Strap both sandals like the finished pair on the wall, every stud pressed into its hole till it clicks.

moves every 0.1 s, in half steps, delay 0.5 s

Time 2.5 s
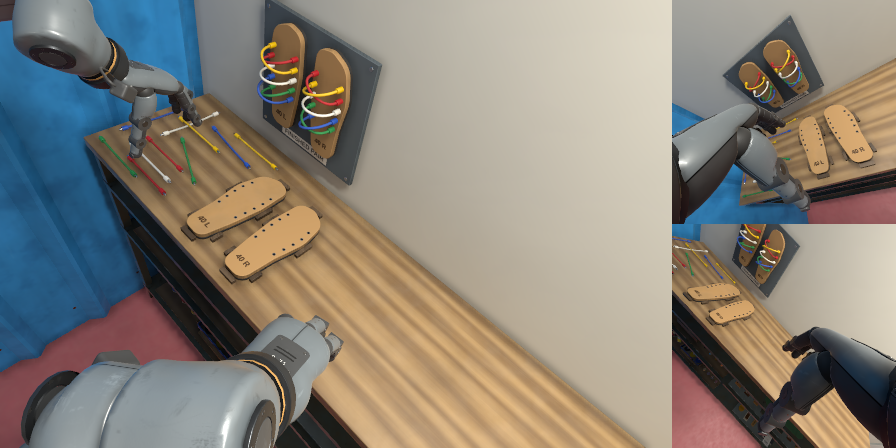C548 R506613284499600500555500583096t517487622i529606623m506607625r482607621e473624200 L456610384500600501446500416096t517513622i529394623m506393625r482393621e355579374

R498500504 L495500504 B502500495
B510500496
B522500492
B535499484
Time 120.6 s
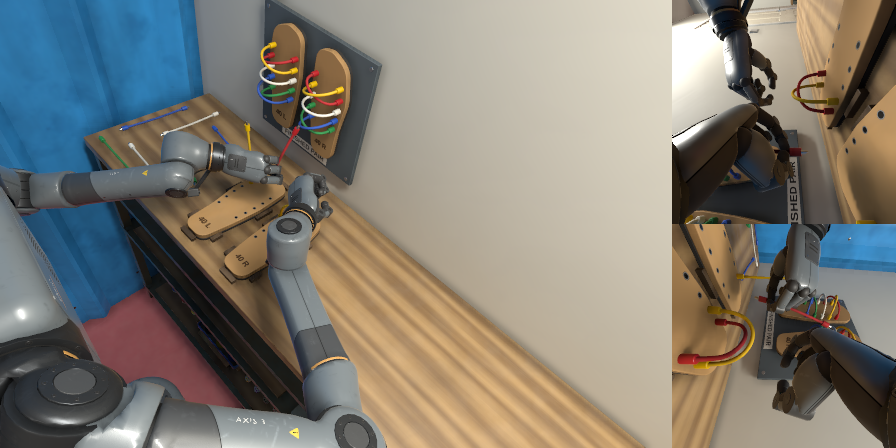C548 R521661409566551556453470583008t517529608i525564609m506544575r487540567e525633276 L494667432561549562421531553000t518463608i524449609m506455562r486456556e362672399

hold
hold
hold
L500516500
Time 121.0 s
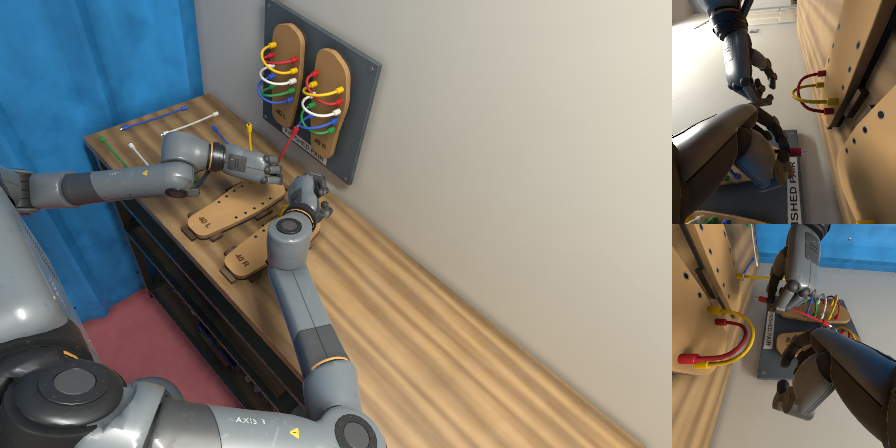C548 R521661409566551556453470583008t517529608i525564609m506544575r487540567e525633276 L494667432561549562421531553000t518463608i524449609m506455563r486456556e362672399

L500532500
L500546500
L502550501
L500538500
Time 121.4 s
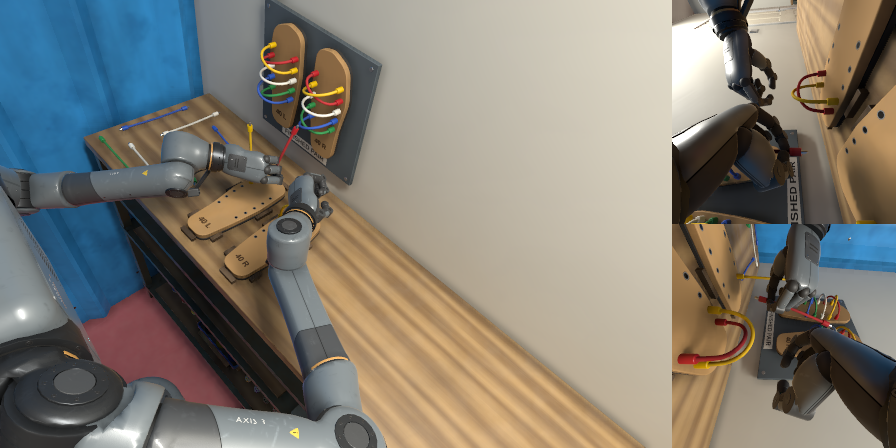C548 R521661409566551556453470583008t517529608i525564609m506544575r487540567e525633276 L494667432561549562421531553000t518463608i524449609m506455563r486456556e362672399

L500524500
L500514500
L500510500
L500508500
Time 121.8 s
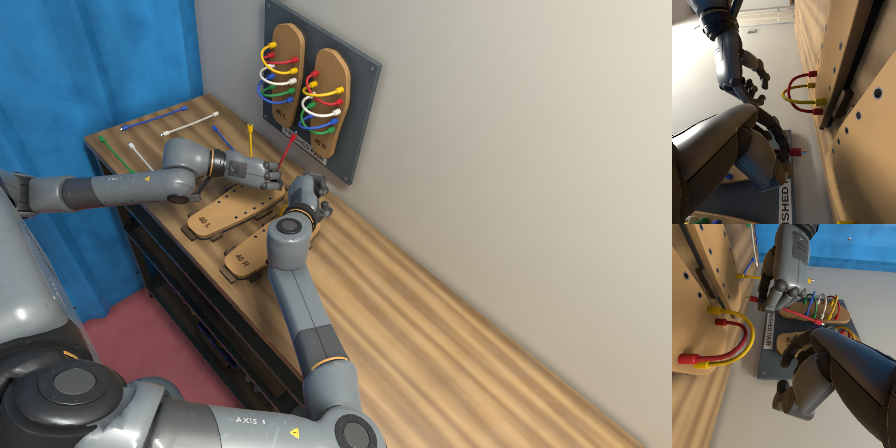C548 R521661409566551556453470583008t517529608i525564609m506544575r487540567e525633276 L494674432561549562421531553000t518463608i524449609m506455563r486456556e362674396

L500508500
L498508499
L498508499t502484491i499515489
L496508498498500504500t503482489i499517487
